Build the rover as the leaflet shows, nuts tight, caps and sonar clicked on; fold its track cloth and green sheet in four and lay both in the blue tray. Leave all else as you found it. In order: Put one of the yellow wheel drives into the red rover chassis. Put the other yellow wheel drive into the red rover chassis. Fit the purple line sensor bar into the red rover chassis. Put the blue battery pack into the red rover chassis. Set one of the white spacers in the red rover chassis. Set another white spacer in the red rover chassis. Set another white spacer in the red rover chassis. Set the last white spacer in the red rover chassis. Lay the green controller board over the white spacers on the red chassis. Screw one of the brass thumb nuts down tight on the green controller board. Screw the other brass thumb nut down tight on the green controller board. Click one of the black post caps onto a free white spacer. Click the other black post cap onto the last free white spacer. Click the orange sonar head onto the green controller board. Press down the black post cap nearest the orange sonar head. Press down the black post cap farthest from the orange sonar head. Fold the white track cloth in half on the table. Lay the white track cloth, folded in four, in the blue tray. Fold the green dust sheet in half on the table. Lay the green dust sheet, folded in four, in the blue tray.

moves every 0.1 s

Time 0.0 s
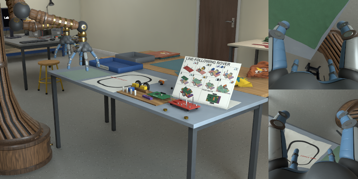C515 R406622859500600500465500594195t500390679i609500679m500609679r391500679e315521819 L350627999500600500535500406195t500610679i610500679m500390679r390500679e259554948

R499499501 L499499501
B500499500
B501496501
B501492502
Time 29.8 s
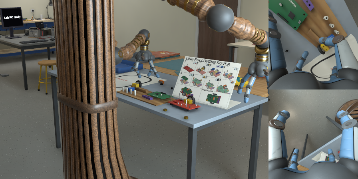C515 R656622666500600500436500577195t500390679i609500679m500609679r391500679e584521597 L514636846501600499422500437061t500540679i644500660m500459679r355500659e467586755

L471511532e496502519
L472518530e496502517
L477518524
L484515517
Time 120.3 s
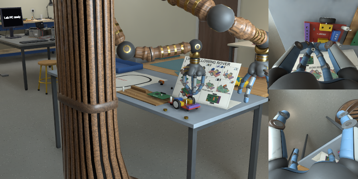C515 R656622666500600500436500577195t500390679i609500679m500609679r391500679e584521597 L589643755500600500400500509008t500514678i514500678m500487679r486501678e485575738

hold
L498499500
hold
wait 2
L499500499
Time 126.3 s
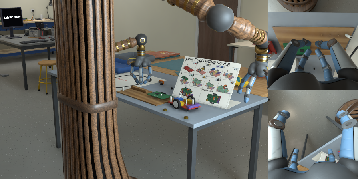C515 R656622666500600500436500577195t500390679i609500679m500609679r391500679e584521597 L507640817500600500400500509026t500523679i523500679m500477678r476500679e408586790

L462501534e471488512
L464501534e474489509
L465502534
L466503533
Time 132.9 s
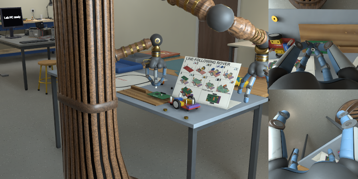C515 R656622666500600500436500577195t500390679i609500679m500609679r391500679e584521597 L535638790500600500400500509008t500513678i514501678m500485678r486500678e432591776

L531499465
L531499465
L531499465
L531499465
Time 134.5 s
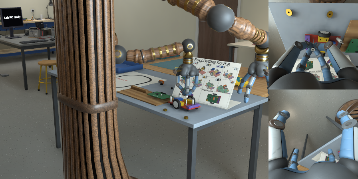C515 R656622666500600500436500577195t500390679i609500679m500609679r391500679e584521597 L577641746500600500400500509008t500513678i514500678m500485678r486500678e473581739

L499499500
hold
hold
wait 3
L498503501
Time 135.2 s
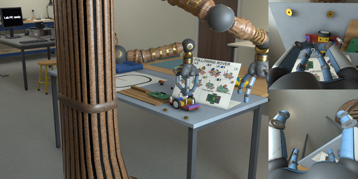C515 R656622666500600500436500577195t500390679i609500679m500609679r391500679e584521597 L577641746500600500400500509008t500513678i514500678m500485678r486500678e473581739

L499506501
L499507501
L499506501
L498504501
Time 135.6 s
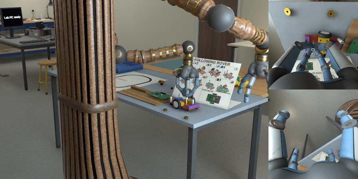C515 R656622666500600500436500577195t500390679i609500679m500609679r391500679e584521597 L577644746500600500400500509008t500513678i514500678m500485678r486500678e473581739

hold
L498500500
L499501500
L499501500
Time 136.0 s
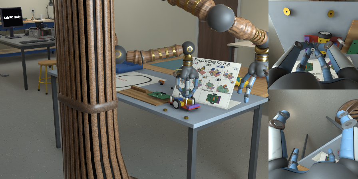C515 R656622666500600500436500577195t500390679i609500679m500609679r391500679e584521597 L577645746500600500400500509008t500513678i514500678m500485678r486500678e473581739

L499501500
L499501500
L498501501
hold
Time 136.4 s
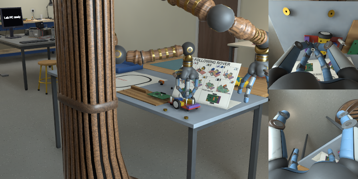C515 R656622666500600500436500577195t500390679i609500679m500609679r391500679e584521597 L577645746500600500400500509008t500513678i514500678m500485678r486500678e473582739

L499500500
hold
hold
L499502500
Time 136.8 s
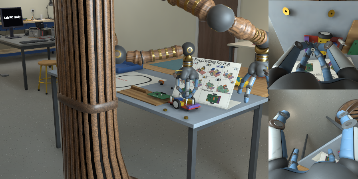C515 R656622666500600500436500577195t500390679i609500679m500609679r391500679e584521597 L577646746500600500400500509008t500513678i514500678m500485678r486500678e473582739

L499506500e502498496
L498508500
L498508500
L499508501
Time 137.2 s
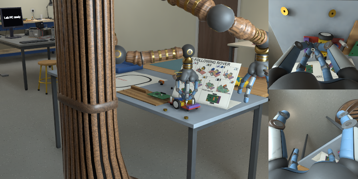C515 R656622666500600500436500577195t500390679i609500679m500609679r391500679e584521597 L577649746500600500400500509008t500513678i514500678m500485678r486500678e473581739

L499507500
L499507500
L499507500m500519489r516501491
L499504501
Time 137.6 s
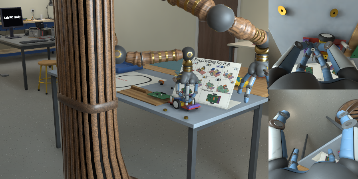C515 R656622666500600500436500577195t500390679i609500679m500609679r391500679e584521597 L577653746500600500400500509008t500513678i514500678m500485678r486500678e473582739

hold
L498499500
hold
Lt500492495i487499493m500514491r512500493
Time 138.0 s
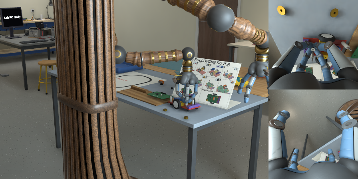C515 R656622666500600500436500577195t500390679i609500679m500609679r391500679e584521597 L577653746500600500400500509008t500513678i514500678m500485678r486501678e472582740

Lt500497499i496500498m500505498r504500498
L499498500t500501500i501500500m500499500r499500500
Lt500501500i501500500m500499500r499500500
L499498500t500502499i502500499m500498499r498500499
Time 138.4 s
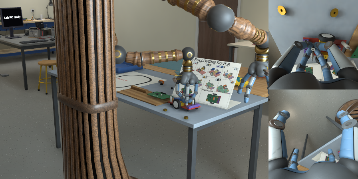C515 R656622666500600500436500577195t500390679i609500679m500609679r391500679e584521597 L577653746500600500400500509012t500515679i516501679m500484679r484500679e473582739

Lt500502499i502500499m500498499r498500499
L498497500t500506500i506500500m500494500r494500500
L498493500t500507501i507499501r494500501
L499488500r495500501
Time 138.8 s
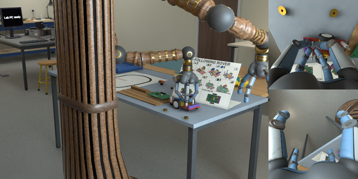C515 R656622666500600500436500577195t500390679i609500679m500609679r391500679e584521597 L577651746500600500400500509022t500521679i521500678m500479678r480500678e472582740

L499480500
L498475500i501500500m500499500
L498483500
hold
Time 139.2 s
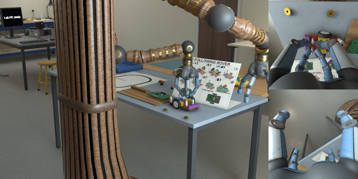C515 R656622666500600500436500577195t500390679i609500679m500609679r391500679e584521597 L577643746501600500400501509026t500523679i523500679m500477679r477500679e472582739

L499499500
hold
L498499501t500502500i502500500m500497500r497500500
L497497503t500508500i508500500m500492500r492500500
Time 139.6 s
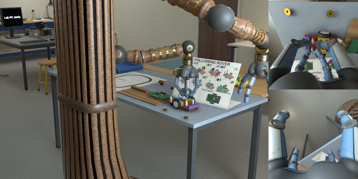C515 R656622666500600500436500577195t500390679i609500679m500609679r391500679e584521597 L577643746500600500400500509027t500524679i524500679m500477679r477500679e473581739

L495495505t500513500i513500500m500487500r486500500
L493493509t500516499i517500500m500483500r483500500
L491493512500501500500t500517499i518500500m500482500r482500500
L490494513t500518500i519500500m500481500r481500500
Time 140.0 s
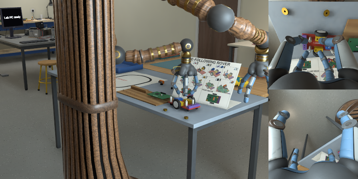C515 R656622666500600500436500577195t500390679i609500679m500609679r391500679e584521597 L575641750501600500400500509062t500542678i540500679m500460678r460500679e471583741

L490496512t500518500i519500500m500481500r481500500e497501501
L490498513t500517500i519500500m500481500r481500500
L489499513t500517500i518500500m500482500r482500500
L489499514t500517500i518500500m500482500r482500500
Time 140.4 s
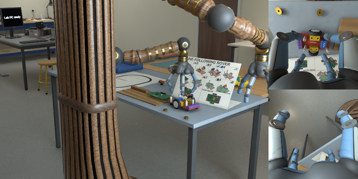C515 R656622666500600500436500577195t500390679i609500679m500609679r391500679e584521597 L571640756501600500400501510108t500564679i563500679m500437679r437500679e468584743

L490499514t500517500i518500500m500482500r482500500
L490500514t500517500i518500500m500481500r482500500
L490500514t500517500i518500500m500482500r482500500
L490499515t500514500i517500500m500483500r483500500
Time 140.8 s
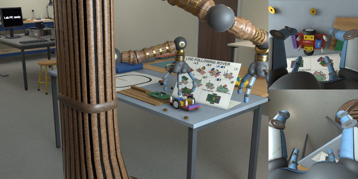C515 R656622666500600500436500577195t500390679i609500679m500609679r391500679e584521597 L567640762500600500400500510153t500587679i586500679m500414679r414500679e464586747

L489499515t500510500
L489499514
L490499514
L489500515
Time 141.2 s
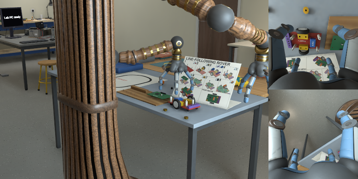C515 R656622666500600500436500577195t500390679i609500679m500609679r391500679e584521597 L563639769500600500400500510173t500596679i596500679m500403679r404500679e461587751

L489500515
L490499515
L490499515
L490500515
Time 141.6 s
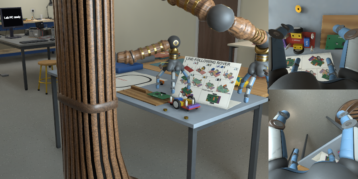C515 R656622666500600500436500577195t500390679i609500679m500609679r391500679e584521597 L559639775500600500400500510173t500596679i597500679m500403679r403500679e458588754

L490500515
L490499515
L490499515
L490499515
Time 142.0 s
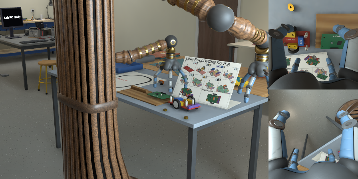C515 R656622666500600500436500577195t500390679i609500679m500609679r391500679e584521597 L555639782500600500400500510173t500596679i597500679m500403679r403500679e455589757

L490500515
L490500514
L490499514
L490499514
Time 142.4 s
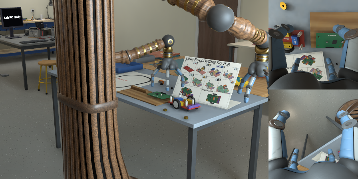C515 R656622666500600500436500577195t500390679i609500679m500609679r391500679e584521597 L551639789500600500400500510173t500596679i597500679m500403679r403500679e453590760

L491500514
L491500514
L491499514
L491499514
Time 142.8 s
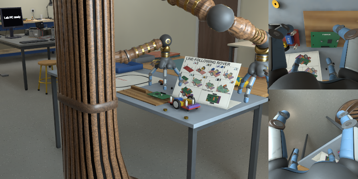C515 R656622666500600500436500577195t500390679i609500679m500609679r391500679e584521597 L548639795500600500400500510173t500596679i597500679m500403679r403500679e451590762

L492499513
L492500513
L491502514
L491505515
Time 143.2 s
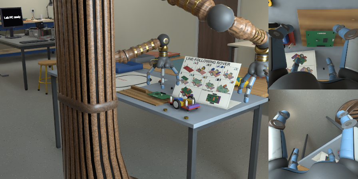C515 R656622666500600500436500577195t500390679i609500679m500609679r391500679e584521597 L545640801500600500400500510173t500596679i597500679m500403679r403500679e449590764

L491507516
L491509515
L493511513
L495512509
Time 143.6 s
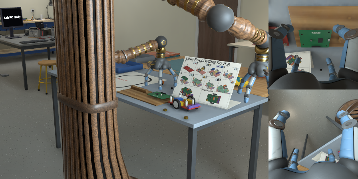C515 R656622666500600500436500577195t500390679i609500679m500609679r391500679e584521597 L542644808500600500400500510173t500596679i597500679m500403679r403500679e448591766

L496513506
L497514503
L498514501
L499512500
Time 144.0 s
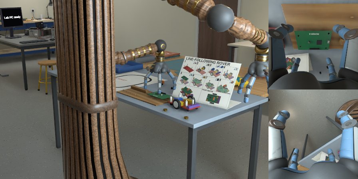C515 R656622666500600500436500577195t500390679i609500679m500609679r391500679e584521597 L541650809500600500400500510173t500596679i597500679m500403679r403500679e446591766

L498509500
L498505500
hold
hold
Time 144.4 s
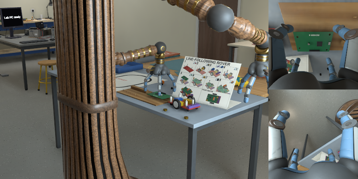C515 R656622666500600500436500577195t500390679i609500679m500609679r391500679e584521597 L541653809500600500400500510173t500596679i597500679m500403679r403500679e446591767

hold
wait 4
L499502500t500497500i499500500m500502500r501500500
L499505500
L498509500t500493501i492500501m500508501r508500501
